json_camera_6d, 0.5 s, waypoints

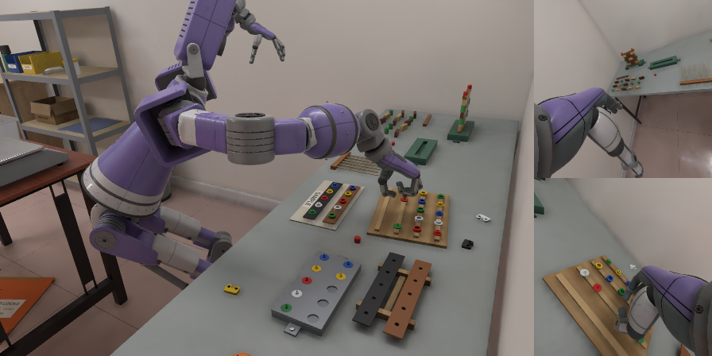R 332 52 981, 5 91 41, 99 0 -13, 5, tips 17 33 107, 18 62 108, 6 43 74, -10 40 66. L 0 -453 1489, 6 90 43, -99 11 -9, 96, tips 15 12 123, 21 -106 124, 4 -106 125, -13 -107 122. Camera 541, -6 -90 -43
{"right": {"position": [0.332, 0.052, 0.981], "rotation": [0.115, -0.413, 0.903, 0.992, 0.000, -0.127], "gripper": 0.005, "thumb": [0.017, 0.033, 0.107], "index": [0.018, 0.062, 0.108], "middle": [0.006, 0.043, 0.074], "ring": [-0.010, 0.040, 0.066]}, "left": {"position": [0.000, -0.453, 1.489], "rotation": [0.132, 0.420, -0.898, -0.989, 0.112, -0.093], "gripper": 0.096, "thumb": [0.015, 0.012, 0.123], "index": [0.021, -0.106, 0.124], "middle": [0.004, -0.106, 0.125], "ring": [-0.013, -0.107, 0.122]}}

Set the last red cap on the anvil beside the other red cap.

{"right": {"position": [0.367, 0.040, 1.026], "rotation": [0.114, -0.436, 0.893, 0.992, -0.007, -0.130], "gripper": 0.005, "thumb": [0.017, 0.033, 0.107], "index": [0.018, 0.062, 0.108], "middle": [0.006, 0.043, 0.074], "ring": [-0.010, 0.040, 0.066]}, "left": {"position": [0.000, -0.453, 1.489], "rotation": [0.132, 0.419, -0.898, -0.989, 0.113, -0.093], "gripper": 0.096, "thumb": [0.015, 0.012, 0.123], "index": [0.021, -0.106, 0.124], "middle": [0.004, -0.106, 0.125], "ring": [-0.013, -0.107, 0.122]}}
